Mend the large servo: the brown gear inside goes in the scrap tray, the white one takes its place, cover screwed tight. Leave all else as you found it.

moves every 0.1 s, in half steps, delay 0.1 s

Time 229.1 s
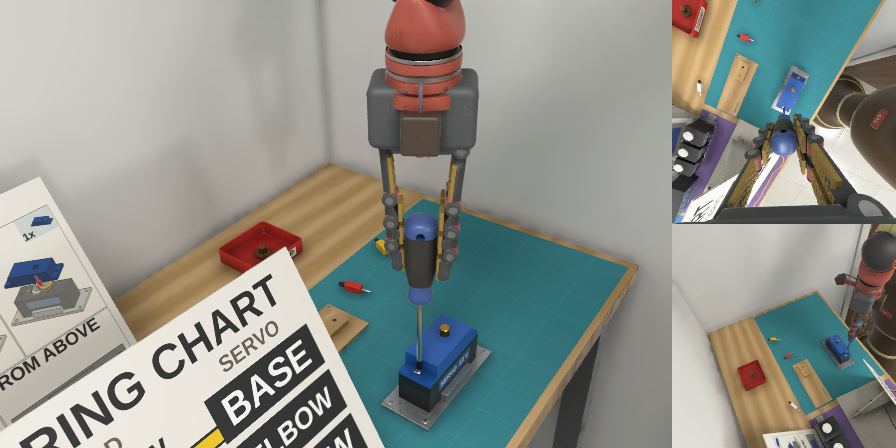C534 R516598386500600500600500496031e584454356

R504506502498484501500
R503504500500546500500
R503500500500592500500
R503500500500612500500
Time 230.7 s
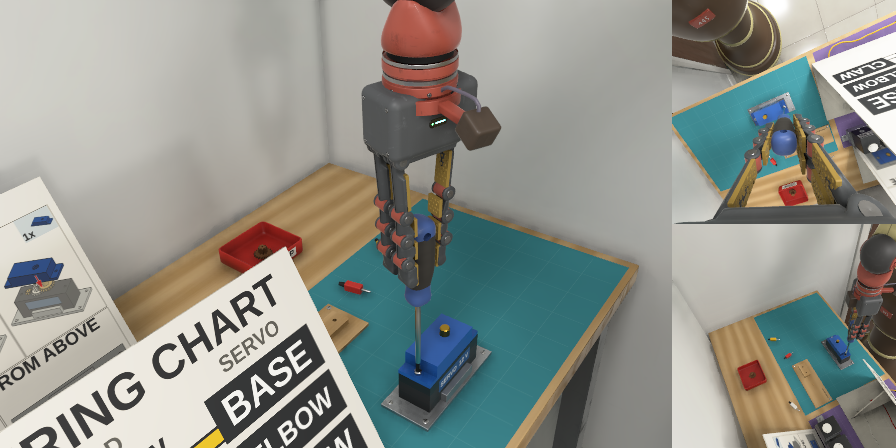C534 R516599387500600500410500457031e582455357

R504500502501618502500
R505500503501618502500
R507500502501618502500
R504500499503618500500
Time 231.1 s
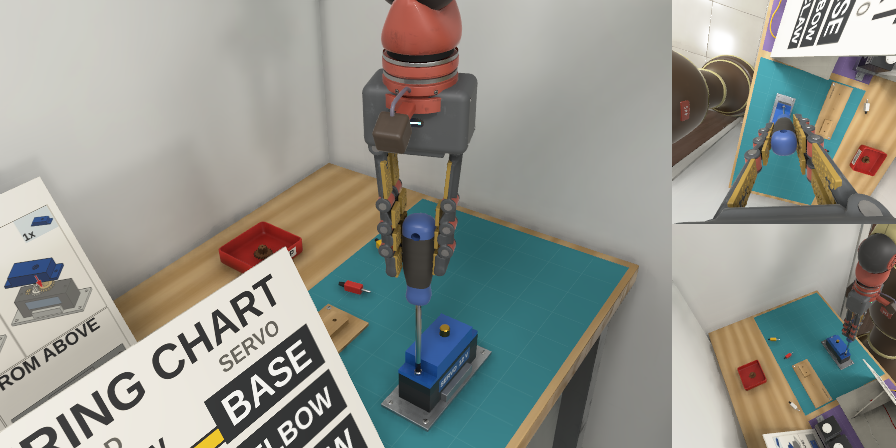C534 R516599387500600499409500542031e582455357

R504500499503618500500
R504500499503616500500
R504500502500608500500
R504496502500570500500
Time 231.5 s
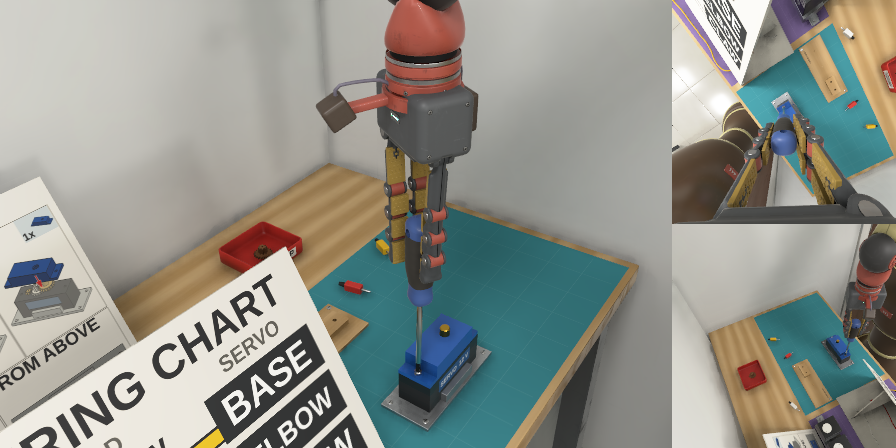C534 R516599387500600500473500596031e583454357

R506490500501518502500
R502490499503456500500
R502490499503410500500
R501496502500388500500
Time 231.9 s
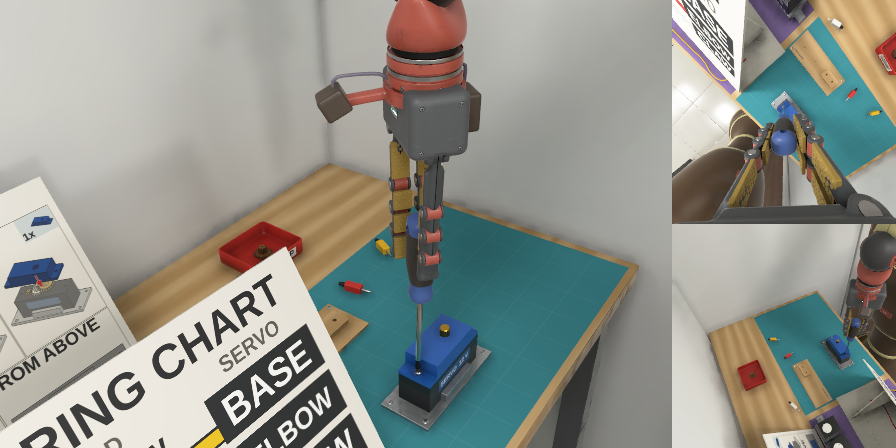C534 R516598387500600500469499595031e584454357

R503496503498384501500
R503496503498384501500
R500496500500384500500
R500496500500384500500
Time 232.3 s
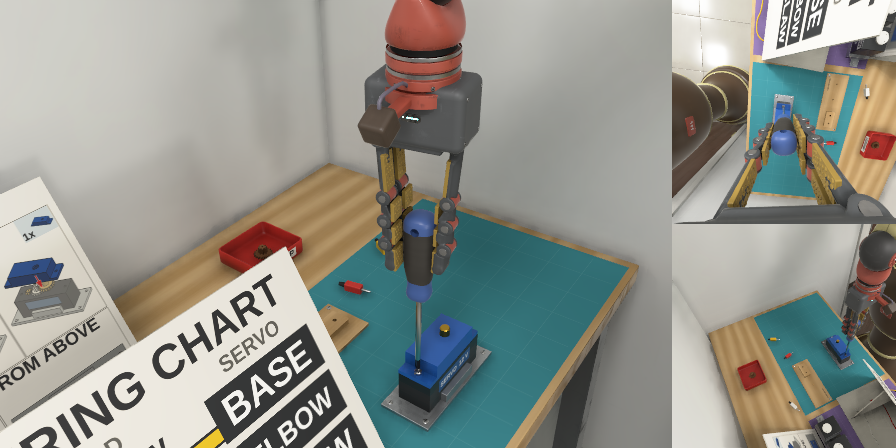C534 R516598387499600500407499538031e584454357

R500496497500386500500
R500498497500386500500
R502498499500384500500
R504496502498384501500
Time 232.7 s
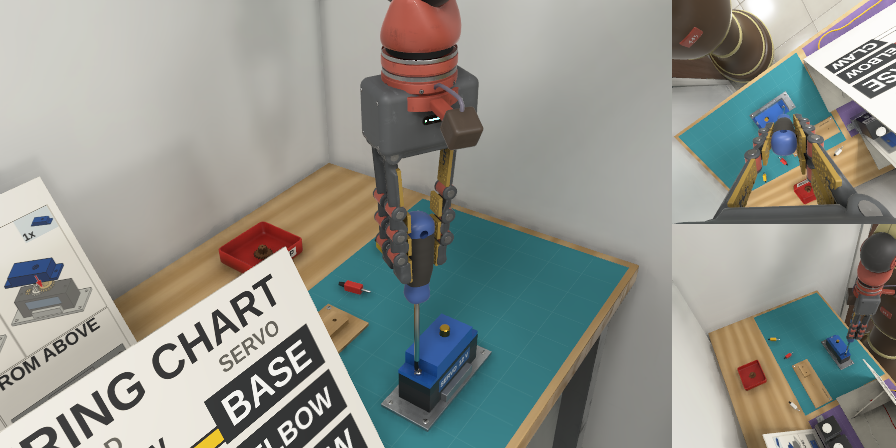C534 R515598387500600500411500454031e583454356

R506496500498384501500
R503496497500384500500
R506496498501384502500
R502496499500384500500
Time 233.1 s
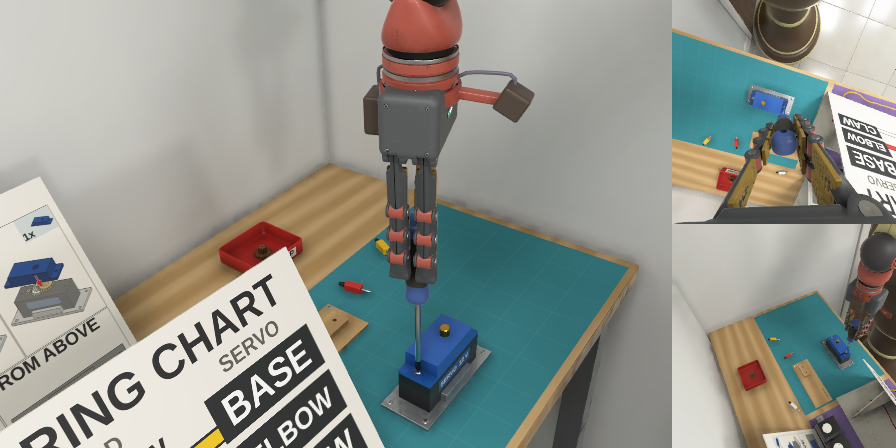C534 R516598386500600500479500402031e583454356

R503498500500384500500
R503496500500384500500
R506496500498384501500
R506496500498384501500
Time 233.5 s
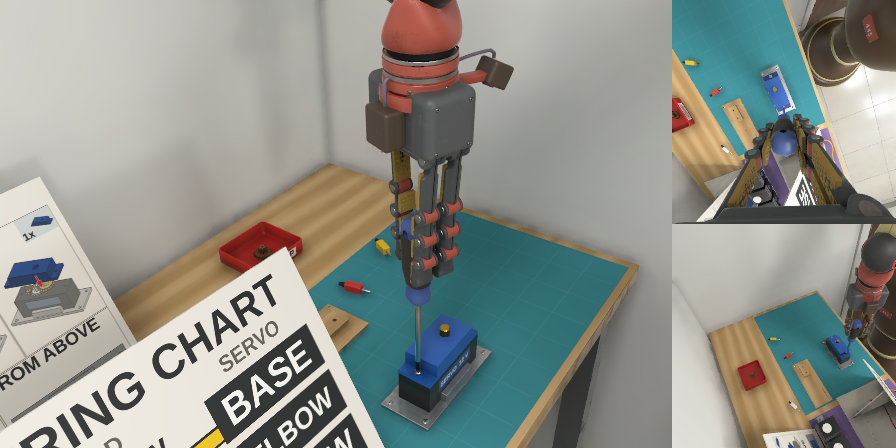C534 R516598386500600500561500421031e583454356

R505496503498384501500
R506496500501384502500
R504496499501392502500
R503498500500432500500
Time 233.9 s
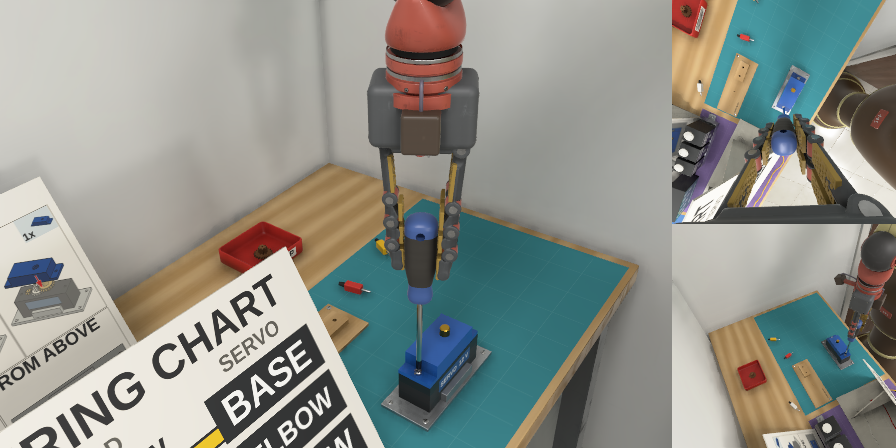C534 R516598386500600500600500495031e584454356

hold
R501496502
hold
hold
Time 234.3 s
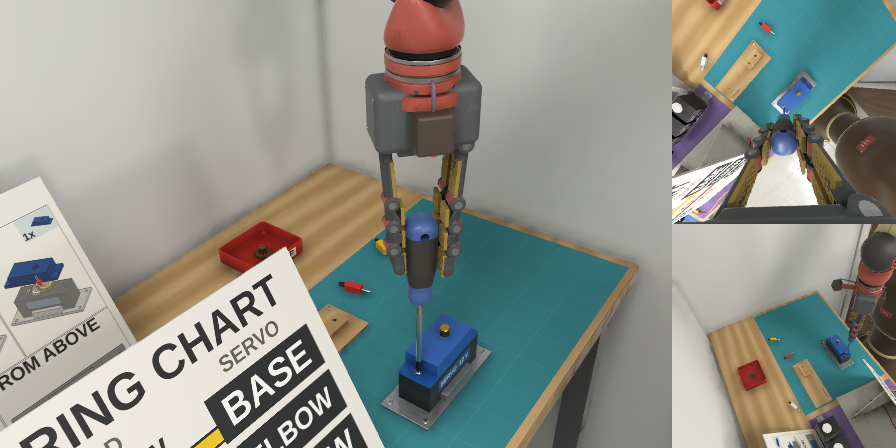C534 R516598386500600500599500515031e584454356

R503496500500498500500
R503500500
R503506500
R501506502500526500500
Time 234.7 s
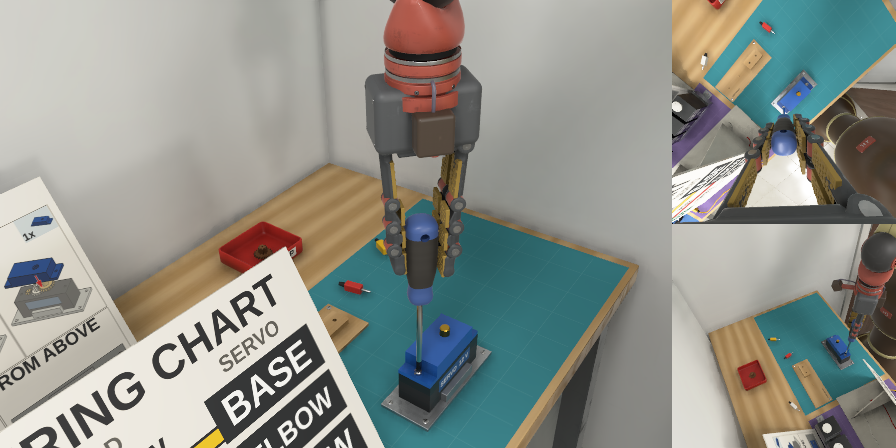C534 R516599386500600500599500516031e583454356

R503502500500572500500
R503500500500606500500
R504500499501616502500
R503500500500616500500
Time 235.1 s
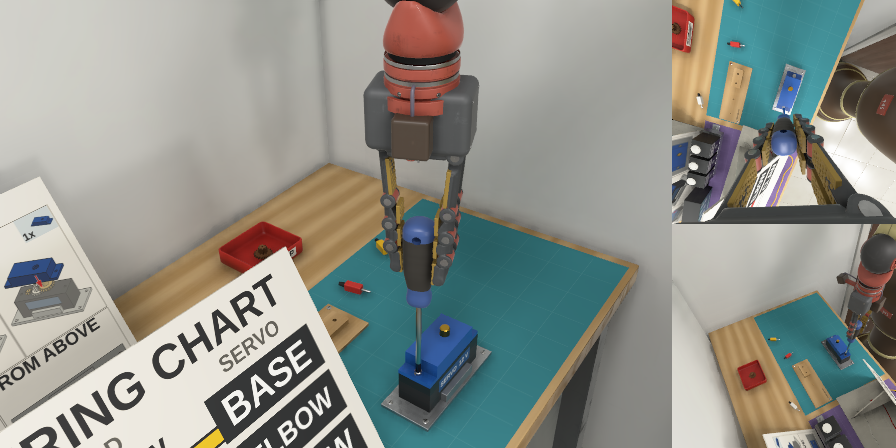C534 R516599386500600500592500460031e583455357

R501500502500616500500
R501500502500618500500
R501500502500618500500
R501500502500618500500
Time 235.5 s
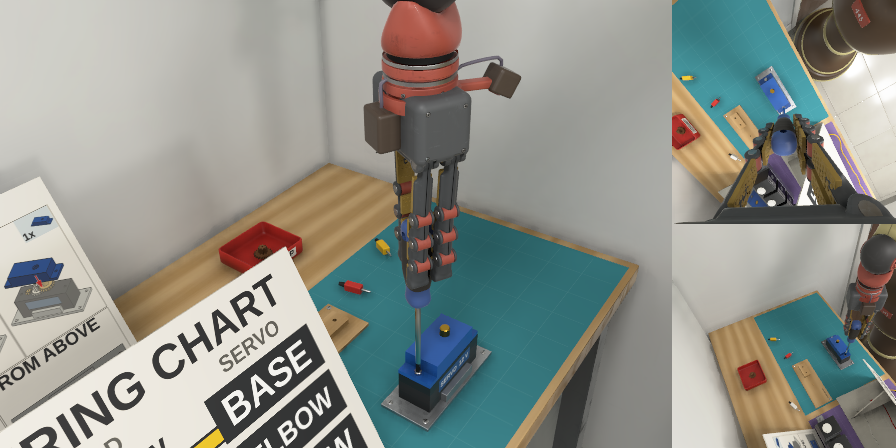C534 R516599386500600500528500404031e583455357

R503500500501616502500
R503500500501616502500
R503500500501618502500
R504500505498618501500
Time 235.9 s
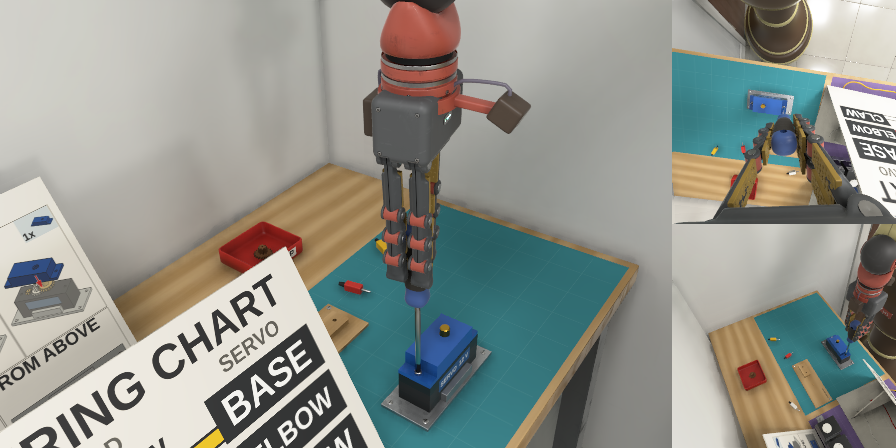C534 R516599386500600501445501417031e582455357

R504500505498616501500
R504500502501616502500
R503500500503618500500
R506500500501618502500
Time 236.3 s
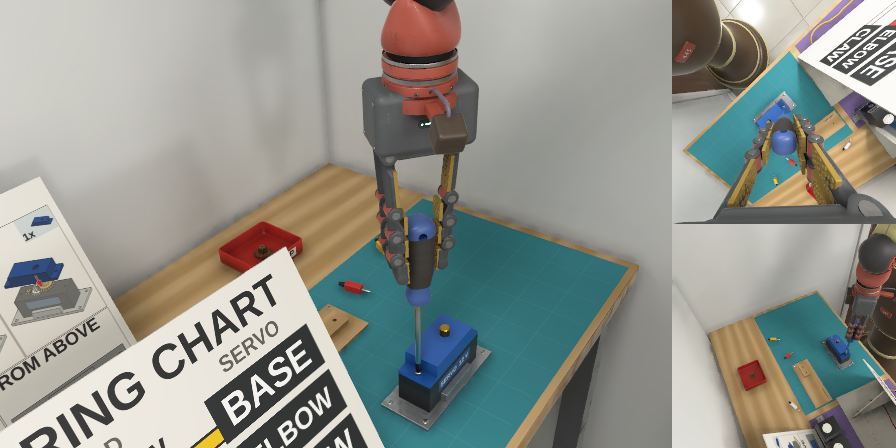C534 R516599387500600500401500488031e582455357

R506500500501618502500
R503500503500602500500
R503500503500572500500
R506500500501550502500
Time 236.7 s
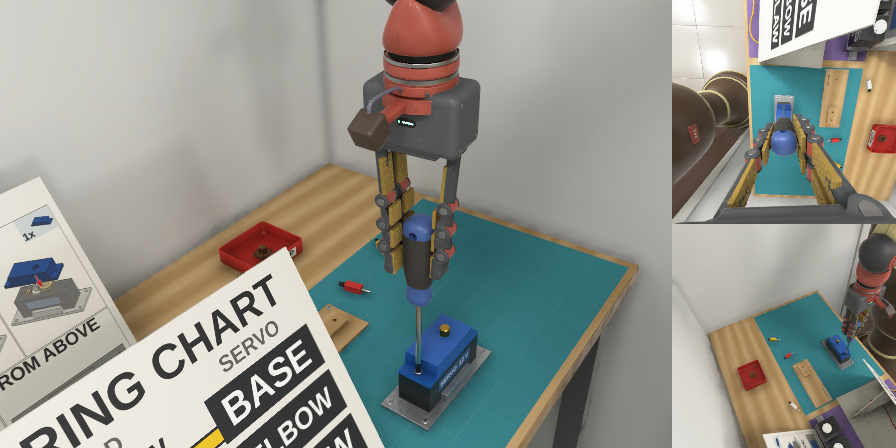C534 R516599387500600499420500560031e582455357

R501496502500486500500
hold
hold
hold
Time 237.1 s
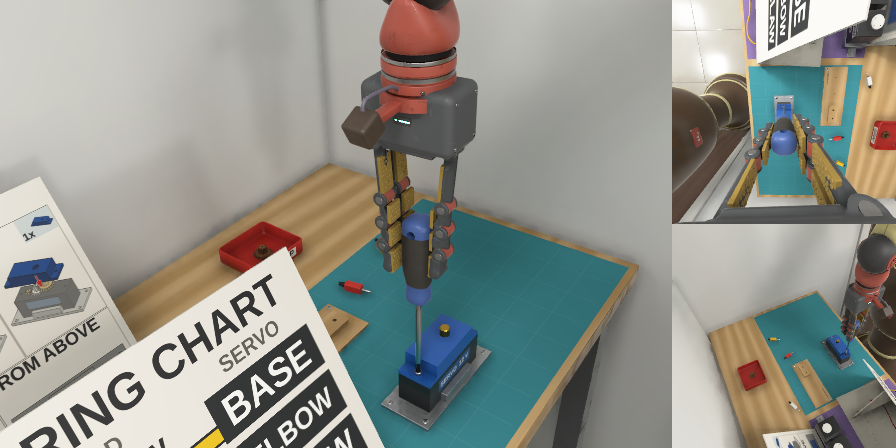C534 R516599387501600499419501559031e582455357

hold
R504476499501500502500
R507454502501504502500
R520446517501514502500
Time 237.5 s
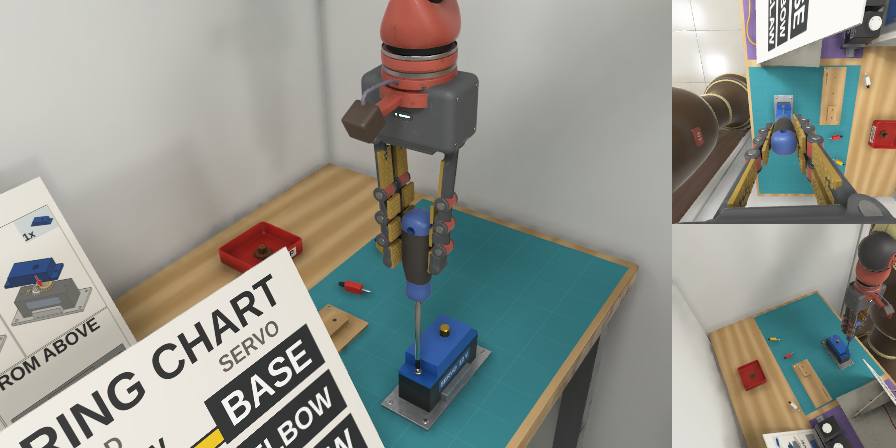C534 R516596387500600500419500559031e583454357

R531454536500528500500
R537472552499548498500
R548492562500566500500
R561504577500572500500
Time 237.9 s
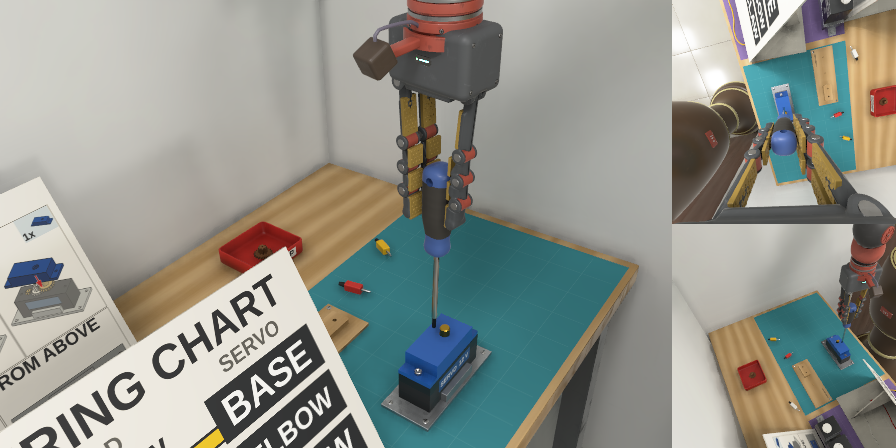C534 R522589396499600499439500579031e591450357

R569504589502572499500
R574504595502572499500
R576506598502570499500
R576506598502570499500
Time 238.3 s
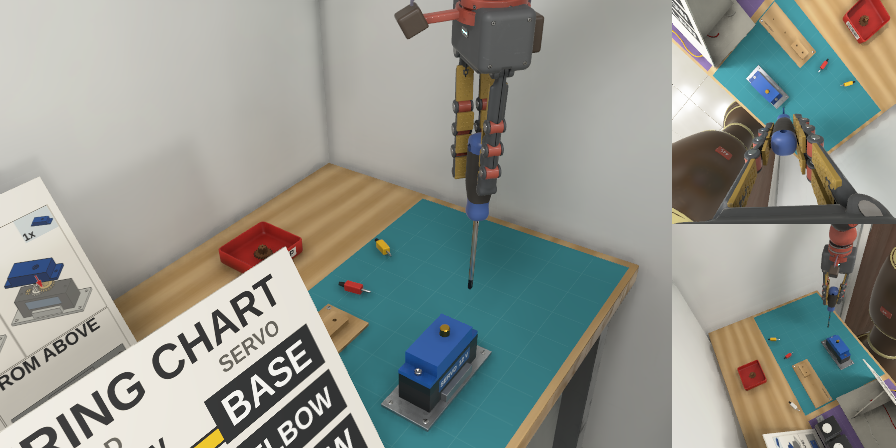C534 R537590415498600499488501599031e595451363

R574504595503572497500
R571504595503572497500
R569504589503570497500
R553504565502562499500
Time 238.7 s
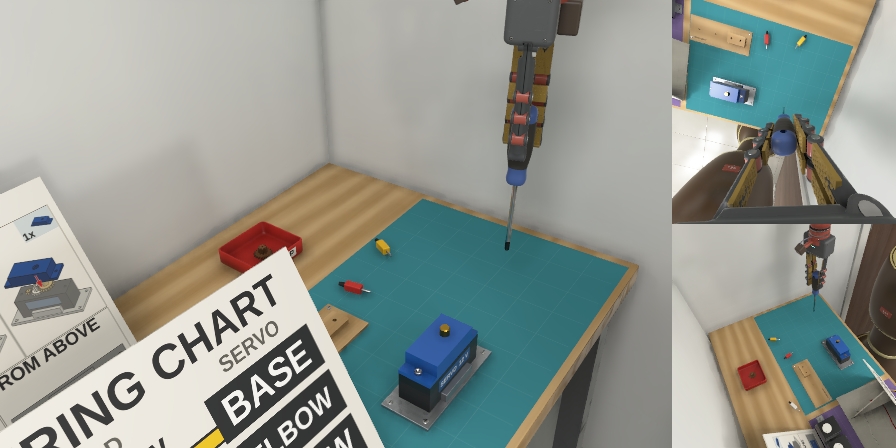C534 R553592436498600499541501591031e599452372

R532506541502550499500
R523530530503528497500
R520554530
R514564519
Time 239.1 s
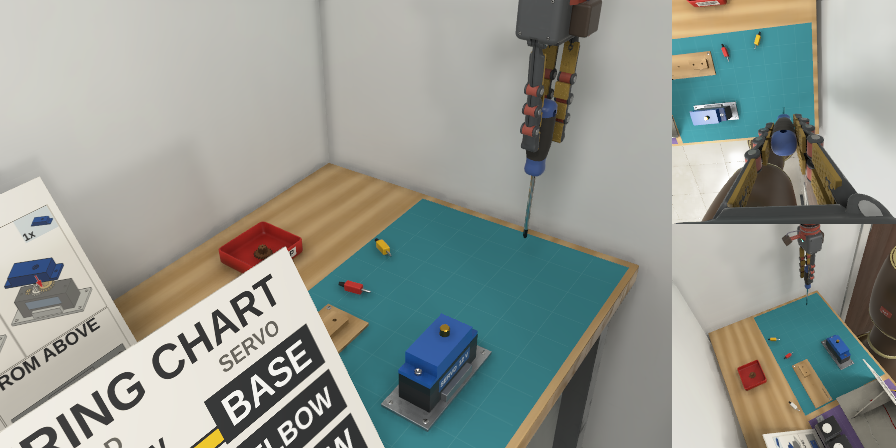C534 R560597446499600500566501575031e600455379

R509562508501500502507
R504552499
R502538496
R496518498
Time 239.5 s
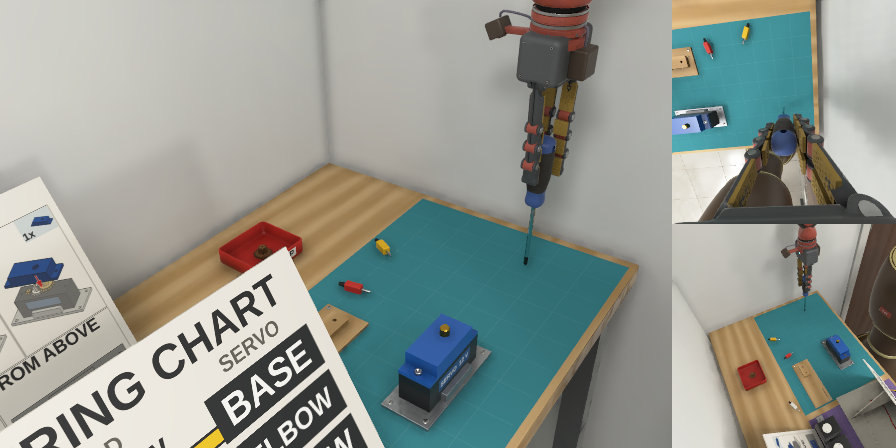C534 R562610448499600500566501575031e596461387

R493504501
R487500506
R477502517
R465506527
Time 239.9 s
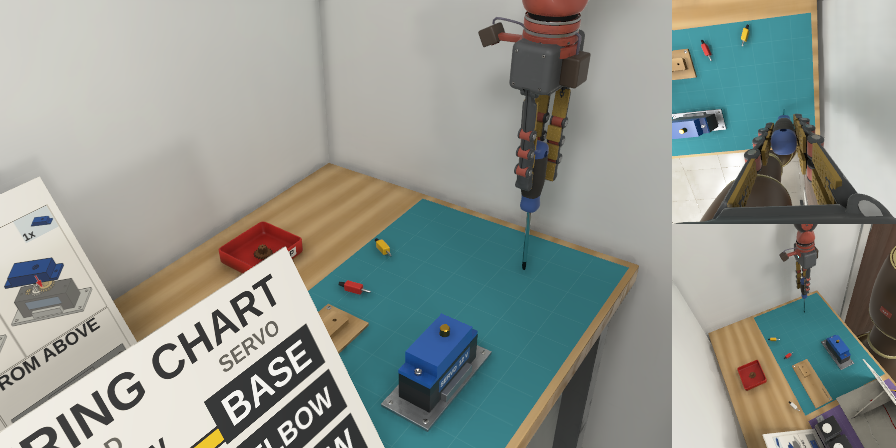C534 R559612449499600500566500575031e594463389

R458510537
R450520543
R445528547
R443538544503498500500
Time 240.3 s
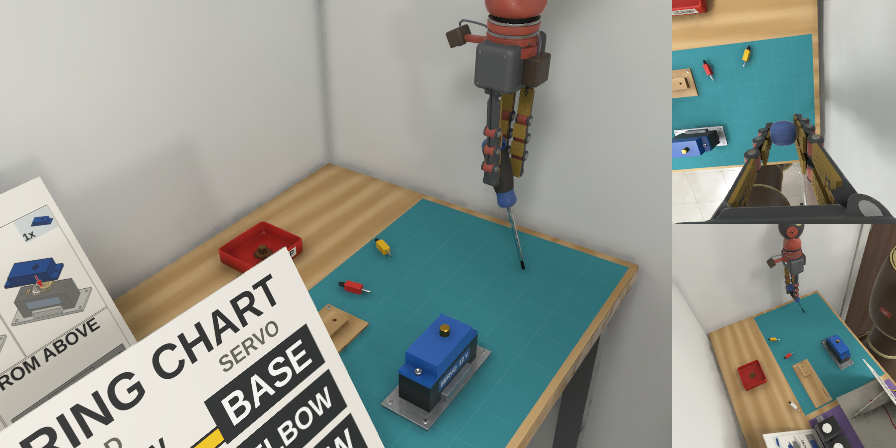C534 R549615458499600500566501575031e589469396

R446546541
R452554539
R456560535
R462566530
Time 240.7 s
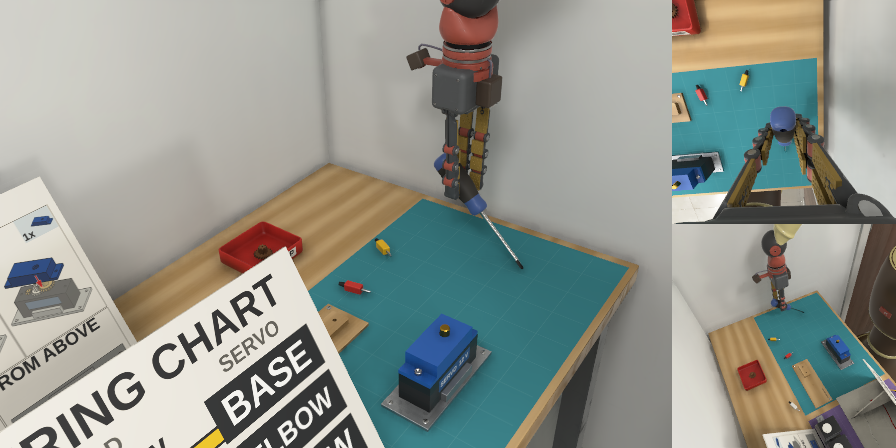C534 R538627468500600500565500576031e580480405

R471566525
R480560517
R486552512501498502500
R491540505
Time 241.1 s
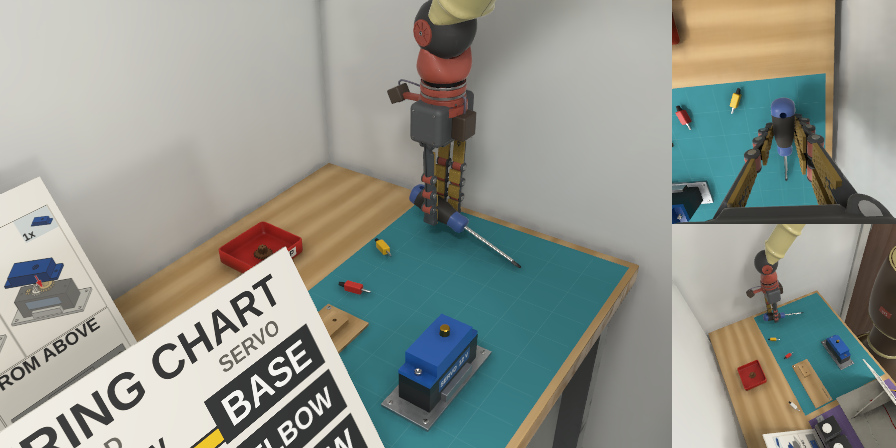C534 R532641473500600500565500576031e573493413

R494528502501500502515
R498514501
hold
hold
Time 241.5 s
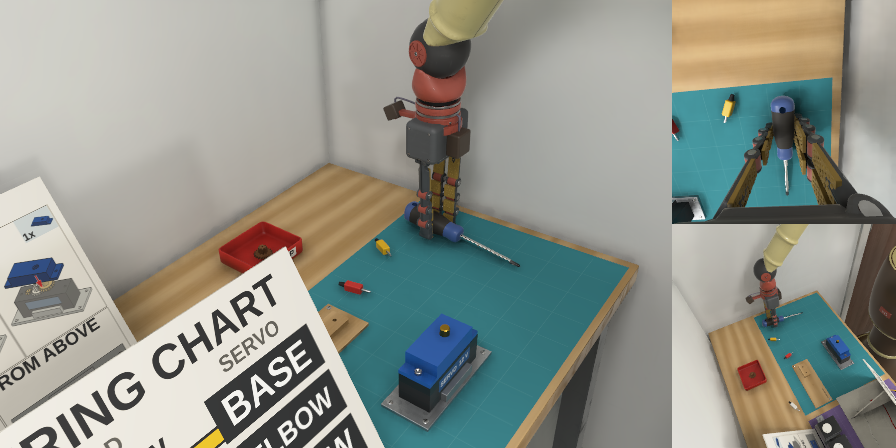C534 R531647474500600500565500576031e571499415

hold
R502496496
hold
hold
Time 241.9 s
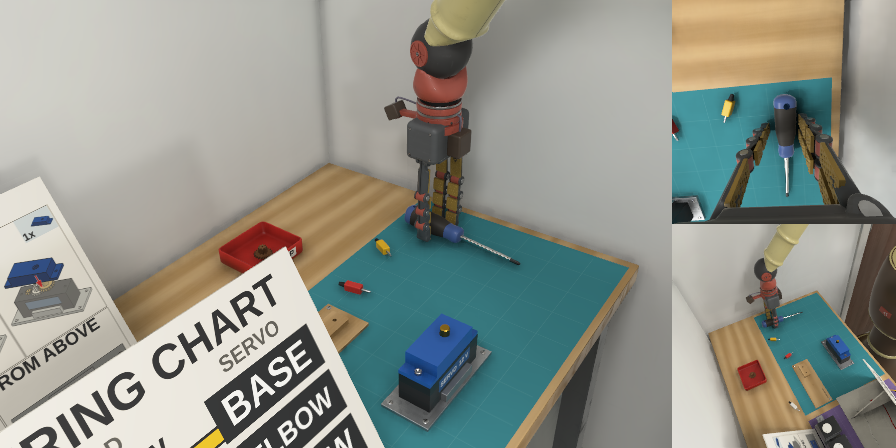C534 R531647474499600500565500576047e571499415

hold
hold
R500496497
R499496496
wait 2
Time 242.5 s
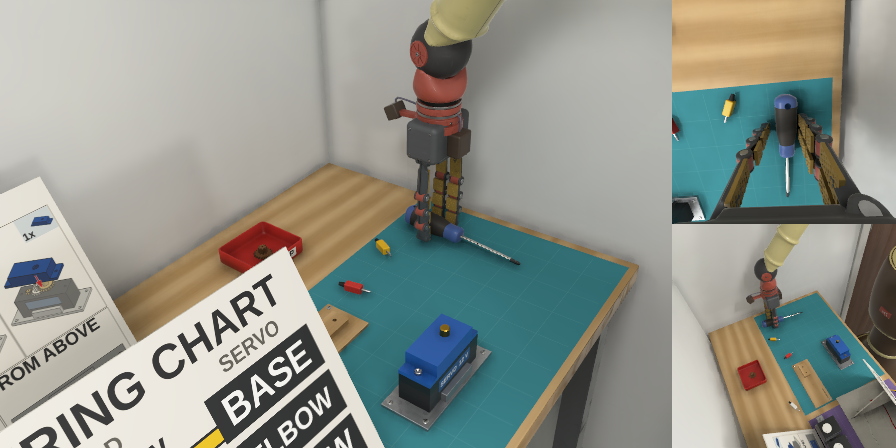C534 R531647474499600500565500576047e571499415

hold
R502474496
R502448496
R500420497
R502408496
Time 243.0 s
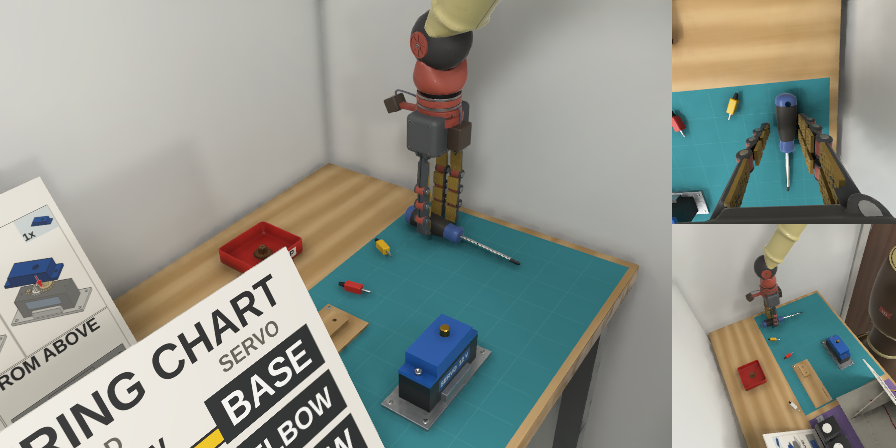C534 R531642474499600501565500576047e572495413

R500400500
R502406499
R502418499
R500430497
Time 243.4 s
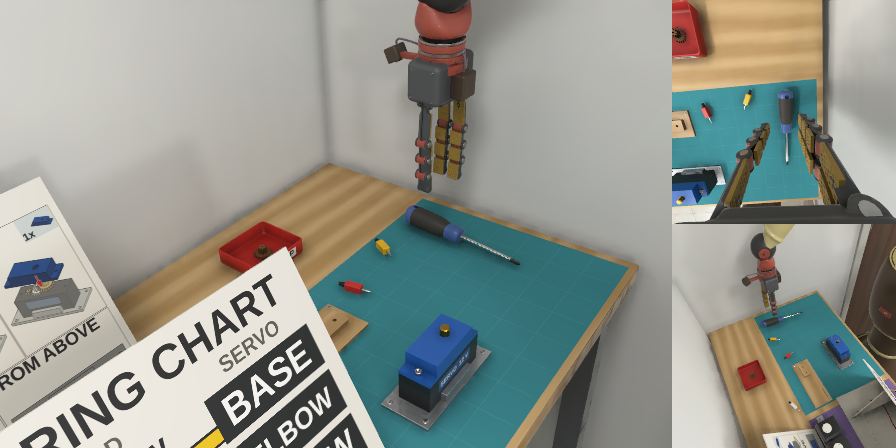C534 R531622473499600501565500576047e577483407

R500442497
R500456497
R500474497
hold
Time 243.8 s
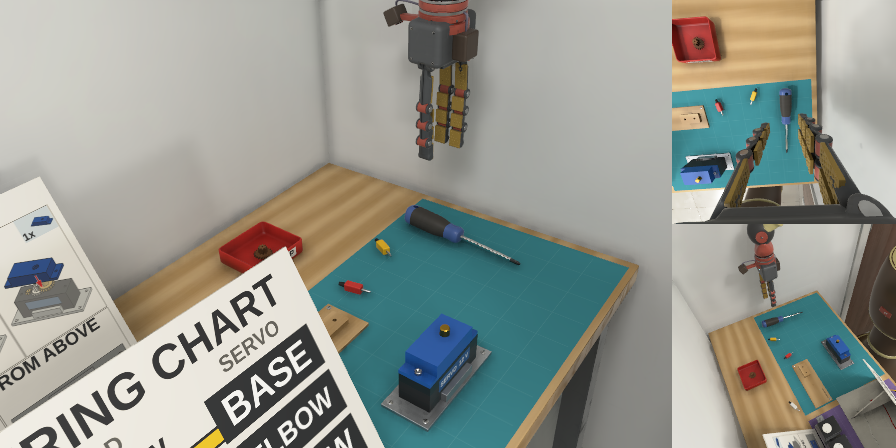C534 R531610473499600501565500576047e579477403

hold
hold
hold
hold
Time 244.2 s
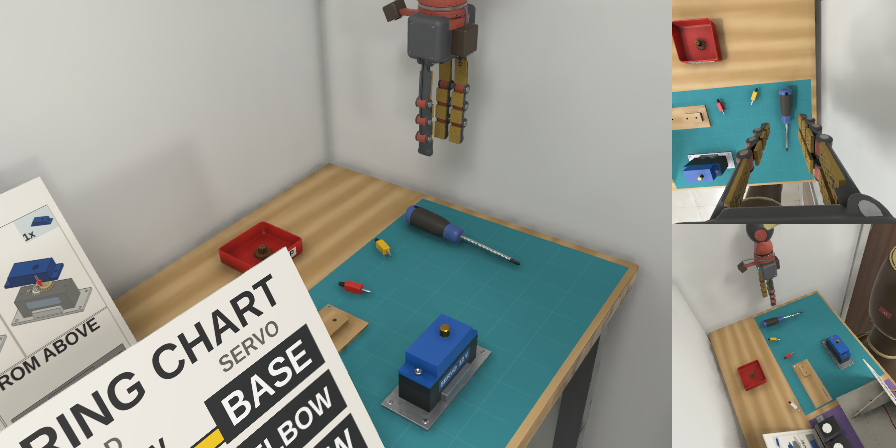C534 R531609473499600500565500576047e579477403

hold
hold
hold
hold
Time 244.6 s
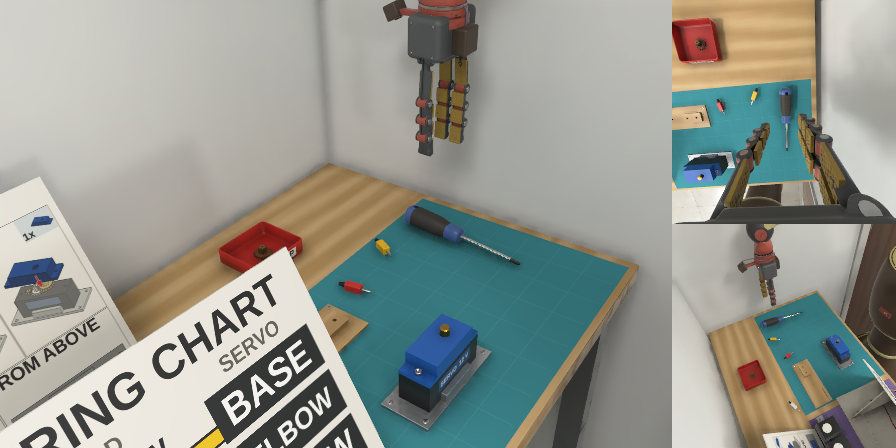C534 R531609473499600500565500576047e579476403

hold
hold
hold
hold
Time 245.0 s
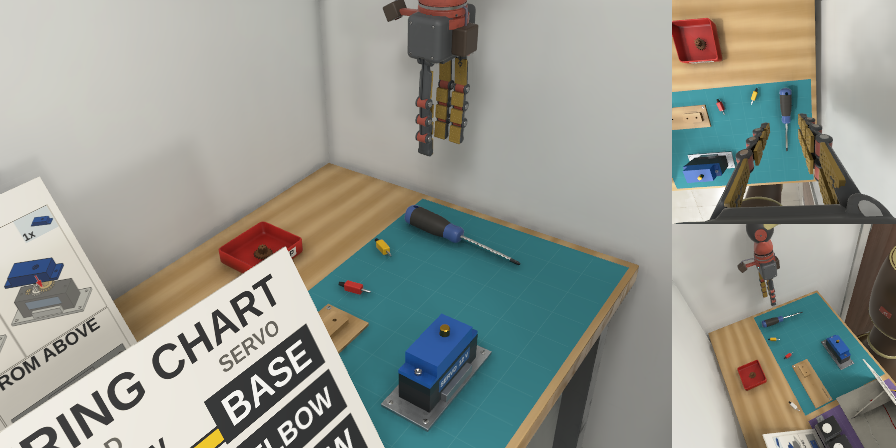C534 R531609473499600500565500576047e579477403

done
